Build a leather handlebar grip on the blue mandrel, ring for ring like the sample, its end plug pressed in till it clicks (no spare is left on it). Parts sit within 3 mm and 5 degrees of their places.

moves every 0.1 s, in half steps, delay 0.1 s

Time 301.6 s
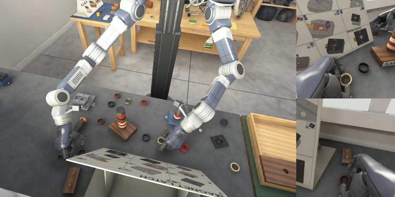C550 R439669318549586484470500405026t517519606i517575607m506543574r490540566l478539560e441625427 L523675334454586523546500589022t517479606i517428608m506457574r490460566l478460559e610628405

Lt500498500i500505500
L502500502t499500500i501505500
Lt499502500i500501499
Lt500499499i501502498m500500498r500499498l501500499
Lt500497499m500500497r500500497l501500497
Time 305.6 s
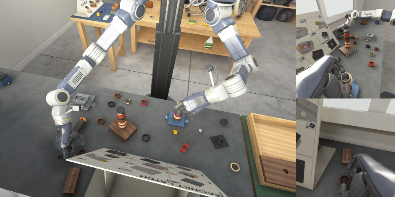C550 R439669318549586484470500405026t517519606i517575607m506543574r490540566l478539560e441625427 L545647364472586544584500554018t517478606i517432608m506457567r490458559l478460554e630624412

L502550502
L502548502i500502499m500500501r500500501l500500501
L502540502i500501500m500500501r500500501l500500501
L502528502t500501500i500499500m500500499r500500499l500500499
L500514502t500503500i500498500m500500499r500500499l500500499
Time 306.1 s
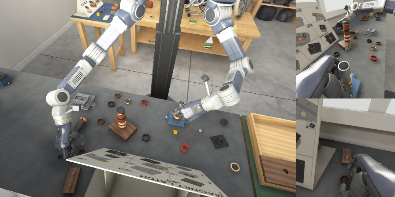C550 R439669318549586484470500405026t517519606i517575607m506543574r490540566l478539560e441625427 L545659364472585544584500554018t517478606i517432608m506457568r490458560l478460555e628629415

Lt500504500i500496500
Li499494500m500500503r500500502l500500502
L502498502m500500505r500501505l501501504
R502500502 L504496500m500500506
R500510502502500500500 L510486490r500502503l501501503
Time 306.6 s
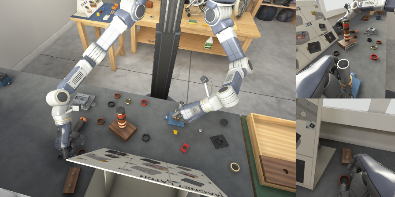C550 R439669318549586484470500405026t517519606i517575607m506543574r490540566l478539560e441625427 L545661364472586544584500554025t517481606i516426608m506457571r490459563l478461557e628630416

R500520502 L515476478r500500502
R500524502 L519472474500496500500m500500501r500500502l500500502
R502526502t500504500i500496500 L521470476500490500500
R502516502t500505500i500495500 L524472479500480500500e518488502
R502508504i500495500 L522476481500470500500e524496513
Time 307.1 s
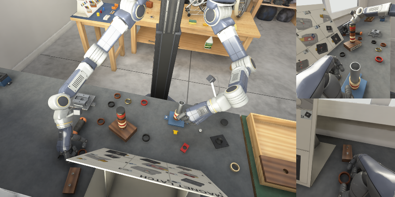C550 R439675318549586485470501404023t517520606i517573607m506543574r490540566l478539560e442625425 L549654358470586542581500559026t517482606i516425608m506457574r490460566l479461560e629626413

Ri500495500 L522478483498466500500e522502519
Ri500495500 L520478486498466500500e518502520
Rt500497500i500499500 L520480486500466500500
Rt500501499i500498499m500500498r500500499l500500499 L522480485500466500500
Rt500503498i501497498m500500497r500500497l501500497 L522478485500468500500
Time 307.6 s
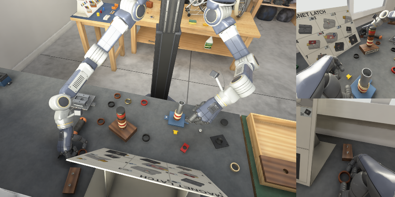C550 R439676318549586485470501405019t517522607i517568608m506543574r490540566l478539560e443626425 L554648352458586530558500581026t517482606i516425608m506457574r490460566l479461560e635626418

Rt500502499m500500497 L522478485500468500500
Rt500504499i501495498m500500497r500500497l501501497 L522480485500476500500
Ri501494498m500500497r500500497l501501497 L518482490500486500500
Rm500500497 L512490494
Rm500500497r500500497l500500498 L504496500500498500500
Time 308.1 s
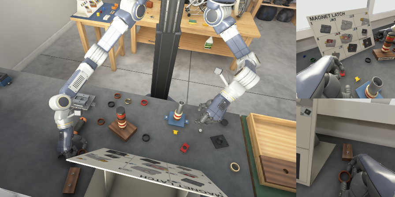C550 R439676318549586485470501405018t517523607i517569607m506544569r490540561l479540555e443626425 L560643348453586520539500592026t517482606i516425608m506457574r490460566l479461560e638626421

hold
Rm500500497r500501497l500500498
hold
R502492502m500500497r500501498l500501498
R502484502
R500468502 L502500502
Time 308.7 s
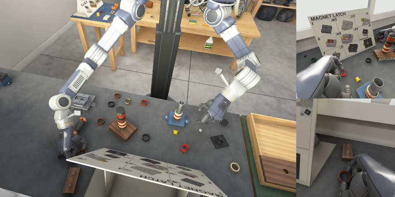C550 R439675318549586485470501405018t517523607i517569608m506544565r490541558l479540552e443626425 L560643348452586520538500592026t517482606i516425608m506457574r490460566l479461560e638626421

R500450502m500501499r499501499l500501499e482484502
R502424502500496500500e476474501
R502402502500494500500e476466497
R502392502500494500500r500502499e478460493
R500390504500494498500e480456488
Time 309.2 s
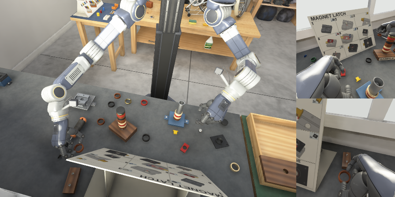C550 R439659318549586486472500404018t517523607i517569607m506545563r490542556l478542551e437621426 L560643348452586520538500592026t517482606i516425608m506457574r490460566l479461560e638626421

R504390512500492498500e480458492
R507394522500492500500e478460499
R511410542500494500500
R517432562500494500500
R522460582500494500500
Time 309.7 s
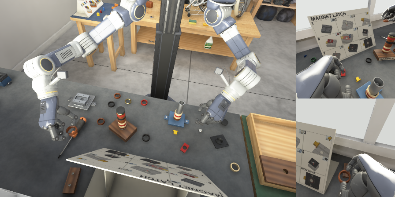C550 R440630323550586489478500402018t517523607i517569608m506545563r490543556l478542551e431611428 L560643347452586520538500592026t517482606i516425608m506457574r490460566l479461560e638626421

R530482593500492498500
R546496595500492498500e491540564
R564502587500492498500e499540558
R586506568502492498500e509536538
R599506550502492500500e514530518
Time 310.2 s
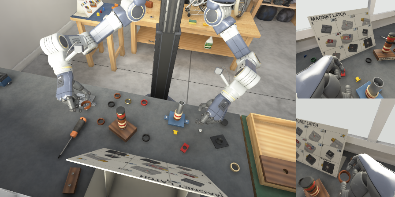C550 R451625346551586491484499401018t517523607i517569608m506545563r490543556l478542551e427621445 L560643348453586520539500592026t517482606i516425608m506457574r490460566l479461560e638626421

R607506534500492500500e516524502
R609504522500492500500e516518488
R610504517502492498500e517512476 L500498502
R610504515500494498500e519508472
R608504516500494500500
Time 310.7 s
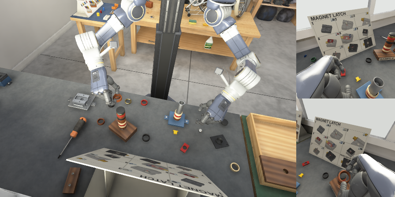C550 R479627355551586495490500400018t517523607i517569608m506545563r490543556l478542551e432627445 L560643348452586520538500592026t517482606i516425608m506457574r490460566l479461560e638626421

R608504516500492500500
R610504515500492500500
R610502513500494500500e527498449
R608504513500494500500e529492447
R606504516500494498500e537494447
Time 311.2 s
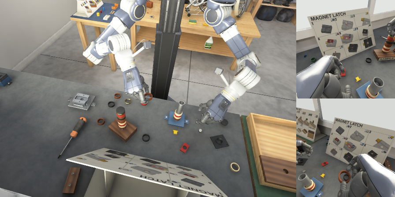C550 R510628359551586499497500400018t517523607i517569608m506545563r490543556l478542551e438628433 L560643348452586520538500592026t517482606i516425608m506457574r490460566l479461560e638626421

R608506515498494498500e543496447
R606510516498494500500
R594516514500494500500
R578524510500494500500
R548532507
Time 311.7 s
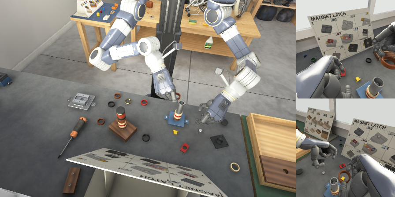C550 R539631363551586502503500400018t517523607i517569608m506545563r490543556l478542551e451627419 L560643348452586520538500592026t517482606i516425608m506457574r490460566l479461560e638626421

R522532505e510512506
R506518504e500506506
hold
R498500502
hold
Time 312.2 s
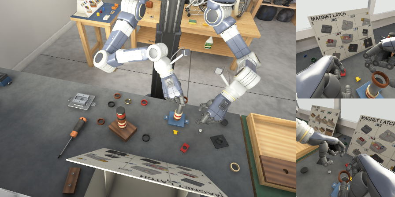C550 R546637364551586502504500400018t517523607i517569608m506545563r490543556l478542551e454629419 L560643348452586520538500592026t517482606i516425608m506457574r490460566l479461560e638626421

hold
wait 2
R496500502
hold
hold
Ri501494499
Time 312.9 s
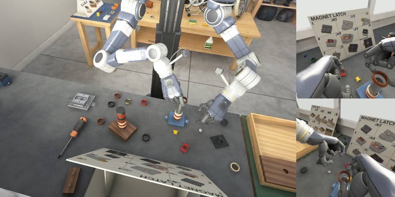C550 R546637363551586502504500400018t517523607i517569608m506545563r490543556l478542551e454629419 L560643348452586520538500592026t517482606i516425608m506457574r490460566l479461560e638626421

hold
R498500504500500506500
R498502504502500516500
R498506504504500516500
R498510502502500508500
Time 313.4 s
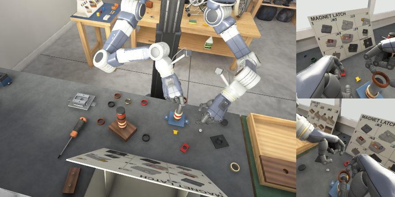C550 R545638364545589503504502400018t517523607i518568609m506545563r490543556l478542551e455627417 L560643348452586520538500592026t517482606i516425608m506457574r490460566l479461560e638626421

R498512502
R498510502
R498510502
R498514502
R500518502
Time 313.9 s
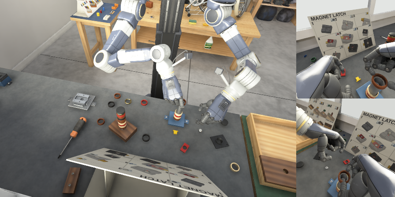C550 R545641364543590504504502400018t517523607i518568609m506545563r490543556l478542551e456628417 L560643348452586520538500592026t517482606i516425608m506457574r490460566l479461560e638626421

R500522504
R500528504e496510510
R500536502
R498542502
R498542502
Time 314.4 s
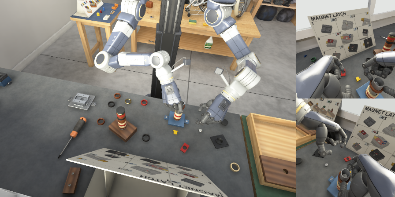C550 R545650364543590504504502400018t517523607i518569609m506545563r490543556l478542551e455631420 L560643348452586520538500592026t517482606i516425608m506457574r490460566l479461560e638626421

R500536502t500502499i500497499
R500528502t499500500i500499500
R498518502t500498500i500502500
Rt500497500i500503500
Rt500495500i500505500
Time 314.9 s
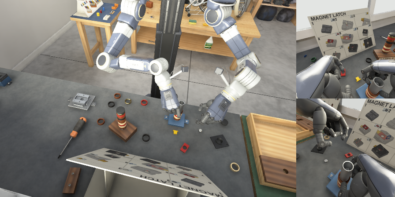C550 R545658364543590504504502400020t517522607i517569609m506545563r490543556l478542551e455636425 L560643348452586520538500592026t517482606i516425608m506457574r490460566l479461560e638626421

R500498502i499506500m500499503r500498502l500499502
Ri499504499m500499507r500499504l500499503
R494496502m500498507r500498507l501498506
R474492503i500500499m500500506l500500504e482494508
R452488507t500501500m500500505r500500504l500500502e467494523
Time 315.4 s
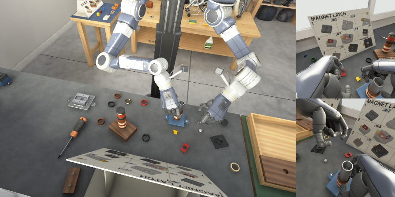C550 R544657364543590504504502400026t517518607i516575608m506543570r490541561l478540555e455636425 L560643348452586520538500592026t517482606i516425608m506457574r490460566l479461560e638626421

R426492516500494500500r500500502l500500502e451498547
R408496522500490498500r500500502e442500567
R401500528500486496500e438498579
R399506532502484496500r500500502l501500501e442492585
R397508532502484498500r500499501l501500501
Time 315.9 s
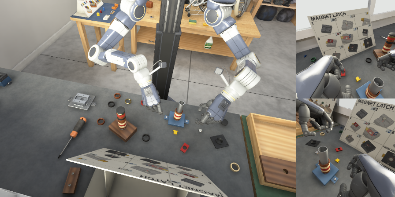C550 R521657369545589507512502401025t517519607i517575608m506543574r490541565l478540558e441635440 L560643348452586520538500592026t517482606i516425608m506457574r490460566l479461560e638626421

R397510532500484498500r500499501
R399510532500482498500l500499501
R399510532502482498500
R399510532502484498500
R399510530500484498500e483482548
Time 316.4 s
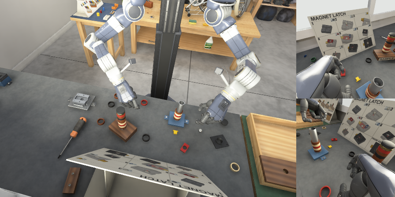C550 R493659378545588515527502404025t517519607i517575608m506543574r490540566l479539559e431632464 L560643348452586520538500592026t517482606i516425608m506457574r490460566l479461560e638626421

R398510522500482498500e485480528
R398510508500482498500e486482504
R404510486502484498500e483478474
R415510462502484498500e481474444
R430508436500484498500e484470414
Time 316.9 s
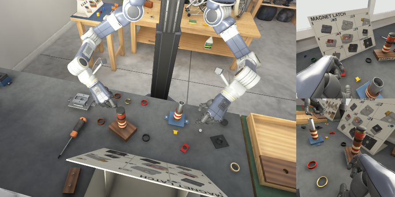C550 R465662379545587522542501409025t517519607i517575608m506543574r490540566l478539559e427627469 L560643348452586520538500592026t517482606i516425608m506457574r490460566l479461560e638626421

R446508421500486498500e492468398
R458512423500486498500e504470396
R469518437500488500500e512474408
R481524460500494500500
R490524480
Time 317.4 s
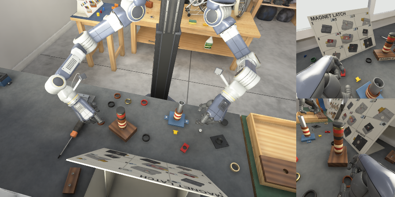C550 R452666360544585528554500416025t517519607i517575608m506543574r490540566l478539559e426619444 L560643347452586520538500592026t517482606i516425608m506457574r490460566l479461560e638626421

hold
R500502502498500502500
hold
hold
hold
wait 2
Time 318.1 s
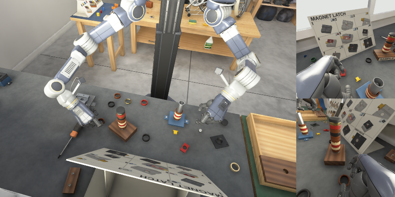C550 R452669358543586528554500416025t517519607i517575608m506543574r490540566l478539559e428619440 L560643348452586520538500592026t517482606i516425608m506457574r490460566l479461560e638626421

R502498502
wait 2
R502510500
R504522500
R504526502
R502526502t500504500i500496500
R500518502i500495500
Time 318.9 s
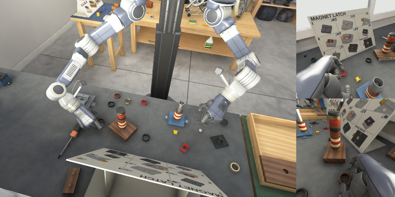C550 R452674358543586528554500416025t517519607i517575608m506543574r490540566l478539559e429620439 L560643348452586520538500592026t517482606i516425608m506457574r490460566l479461560e638626421

R500508502500500500500i500495500
Ri500495500
Ri500495500
Rt500499500i500499500
Rt500502499i500499499m500500499r500500499l500500499
Rt500503498i500498498m500500497r500500497l501500497
